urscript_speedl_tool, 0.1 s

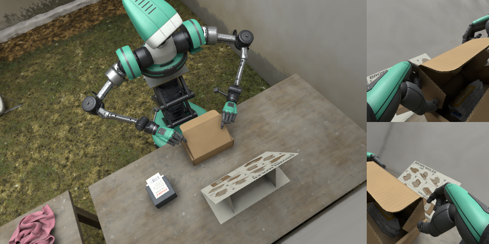R -152 1110 589, 62 77 -15, 63 -61 -48, 31, tips 15 15 124, 15 78 125, 6 43 75, -10 40 66, -22 39 60. L 66 1142 682, -33 65 -68, 8 74 67, 32, tips 15 -14 124, 15 -80 125, 7 -43 74, -10 -40 66, -22 -39 60. Base. Camera 2049, -11 84 53, 99 13 0

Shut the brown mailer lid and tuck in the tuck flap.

speedl(in_tool([0.024, 0.045, -0.047, 0.67, -0.34, 0.29]), a=5) # right
rq_move(173) # right
set_thumb([0.000, 0.000, 0.000]) # right
set_index([0.000, 0.000, 0.000]) # right
set_middle([0.000, 0.000, 0.000]) # right
set_ring([0.000, 0.000, 0.000]) # right
set_little([0.000, 0.000, 0.000]) # right
speedl(in_tool([0.000, 0.000, 0.000, 0.00, 0.00, 0.00]), a=5) # left
rq_move(178) # left
set_thumb([0.000, 0.000, 0.000]) # left
set_index([0.000, 0.000, 0.000]) # left
set_middle([0.000, -0.010, 0.010]) # left
set_ring([0.000, 0.000, 0.000]) # left
set_little([0.000, 0.000, 0.000]) # left
set_base([0.000, 0.000, 0.00])
